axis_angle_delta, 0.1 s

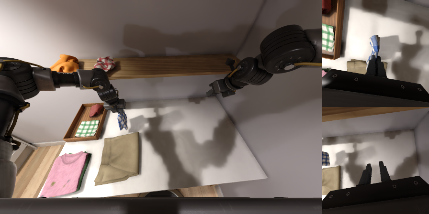R 537 -252 1171, 51 14 -85, 26 -96 0, 23. L 580 268 970, 21 2 -98, 9 -100 0, 3. Base. Head 0 48. Camera 129 0 1520, 67 0 -74, 0 -100 0

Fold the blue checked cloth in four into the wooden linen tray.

right position: 0.0 0.0 0.0
left position: 0.2 2.4 -0.2; gripper: 0.4
base: 0.0 0.0 0.0
head: -0.1 0.0
